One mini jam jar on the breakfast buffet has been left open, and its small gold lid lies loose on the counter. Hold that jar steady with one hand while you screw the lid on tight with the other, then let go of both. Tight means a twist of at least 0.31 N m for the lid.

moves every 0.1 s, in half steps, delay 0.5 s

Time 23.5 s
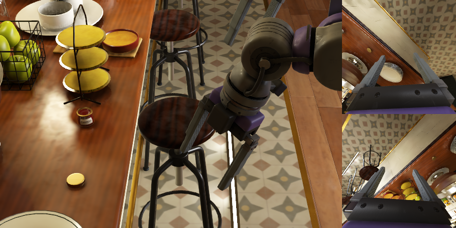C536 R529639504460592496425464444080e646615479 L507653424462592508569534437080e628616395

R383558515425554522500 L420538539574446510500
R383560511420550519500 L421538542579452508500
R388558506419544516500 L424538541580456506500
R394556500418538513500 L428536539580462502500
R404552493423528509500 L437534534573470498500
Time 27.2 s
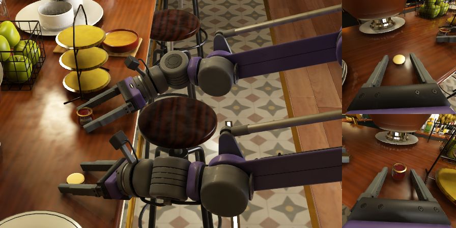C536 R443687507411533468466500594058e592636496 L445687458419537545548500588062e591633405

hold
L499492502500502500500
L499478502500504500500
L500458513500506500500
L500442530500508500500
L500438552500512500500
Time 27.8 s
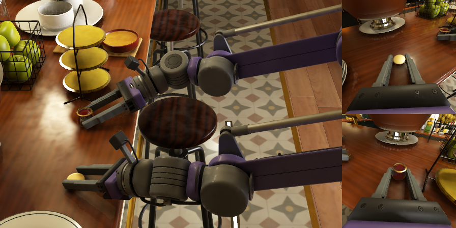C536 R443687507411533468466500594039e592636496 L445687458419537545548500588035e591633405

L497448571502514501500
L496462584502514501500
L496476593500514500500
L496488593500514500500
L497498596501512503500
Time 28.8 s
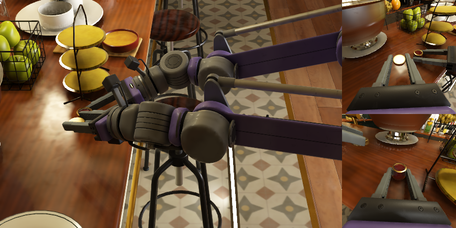C536 R443687507411533468466500594039e592636496 L444670485428538558563500577035e587638411

L500514530
L501510516502502501500
hold
hold
hold
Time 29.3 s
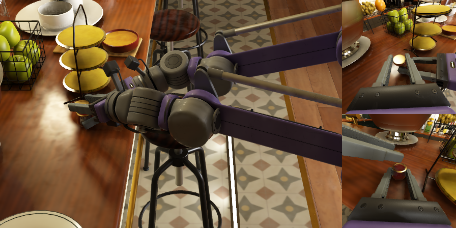C536 R443687507411533468466500594039e592636496 L443674506434538565571500571035e579650420

hold
hold
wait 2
L500504500
L499508502
L499510502
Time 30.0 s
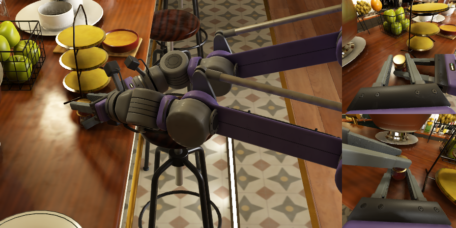C536 R443687507411533468466500594039e592636496 L443676509435537567572500570035e578653422

L500510500
L500508500
L498506499
hold
L498504499498500499500
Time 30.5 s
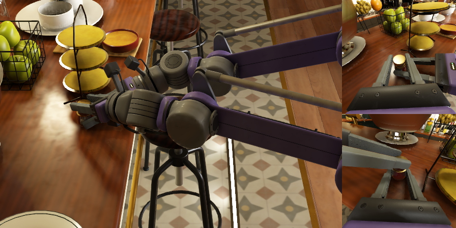C536 R443687507411533468466500594039e592636496 L443677509435537566572500570035e578653422

hold
hold
hold
hold
hold
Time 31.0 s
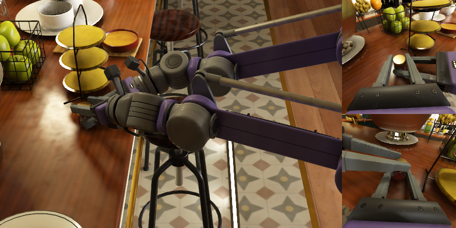C536 R443687507411532468466500594039e592636496 L443678509435537567572500570035e578653422

L498504499500500500523
hold
hold
hold
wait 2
L500496500
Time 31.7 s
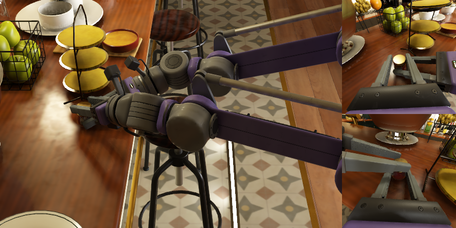C536 R443687507411532468466500594039e592636496 L443678509435537567572500570045e578653422

L500486500
R506496497 L506476497498500499500
R516488491500498500500 L518470491496500495500
R539484478500496500500 L541470479491500491500
R565484462500494500500 L565478462485502485500
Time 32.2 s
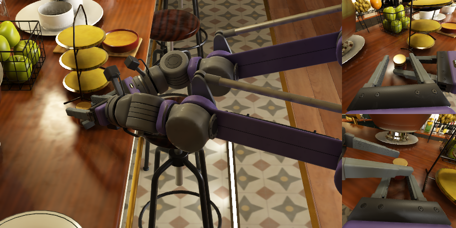C536 R443687507411533468466500594039e592636496 L443678509435537567572500570058e577653422

R587488451500492500500 L587488451477502479500
R598492443500490500500 L599496441470500471500
R602498440500490500500 L604500440466500466500
R602500440500490500500 L604504440461502462500
R602500440500490500500 L607506439460502461500
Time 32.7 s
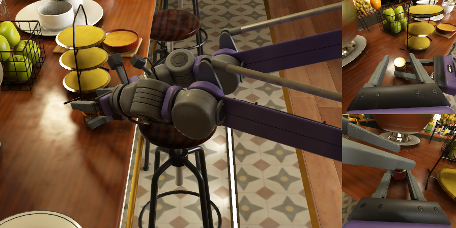C536 R448685504412533466464500593039e595633495 L449672506437543565572500570058e581648421

R603502441500490500500 L607506439458500460500
R603502441500490500500 L606506441456500459500
R599504441500490500500 L601506442456502459500
R589504447501490498500 L593508447458502460500
R578502455499492497500 L582512453461502462500
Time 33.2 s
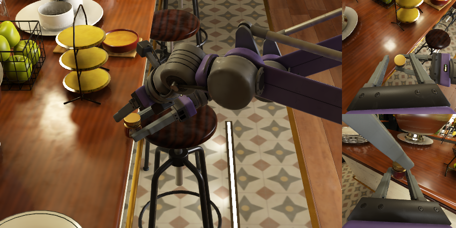C536 R474684488415532459457500590039e614621488 L475672490455575548573500569058e595633414

R562502465498492499500 L563514466469502468500
R540502476 L543516478478500477500
R521500486 L523518487486500488500
L509518496
L503512499
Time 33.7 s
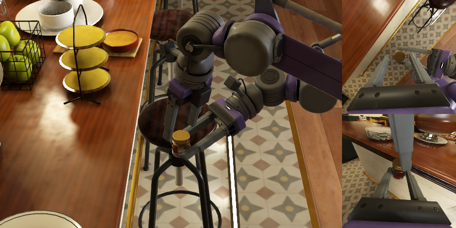C536 R500685473418533453450500586039e636616482 L501673475486598514573501568058e598631415

L499506502501500498500
L499502502
hold
hold
hold
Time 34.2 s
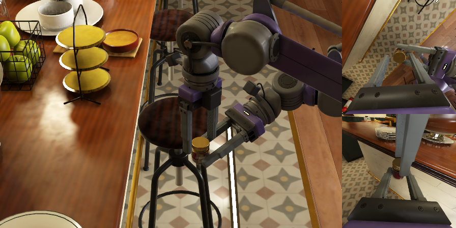C536 R508685469420533450447500585039e645615480 L510677470499600500573501568058e597633417

L500500500500500500460
L500500500500500500460
L500500500500500500460
L500500500500500500460
L500500500500500500464
hold
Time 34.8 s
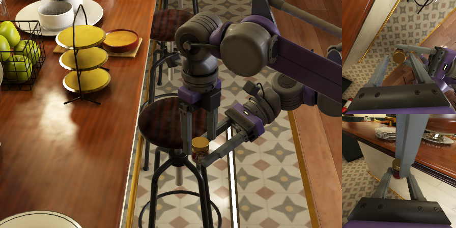C536 R508685469420533450447500585039e644615480 L510678470500600500573500568058e596633417

L500500500500512500500
L500500500500534500500
L500500500500560500500
L500500500500584500500
L500500500500600500500
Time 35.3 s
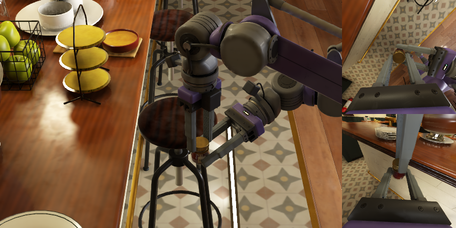C536 R508685469420532450447500585039e644615480 L510678470500600500573500568035e596633418

L500500500500606500500
L498500499500608500500
L498500499500608500500
L498500499501608503500
L498500499501608503500
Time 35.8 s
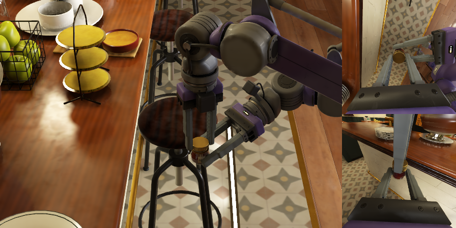C536 R508685469420532450447500585039e644615480 L510678470500600500597500525035e596633418

L498500499499608502500
L498500499499608502500
L498500499499608502500
L498498499500608500500
L497498501500606500500
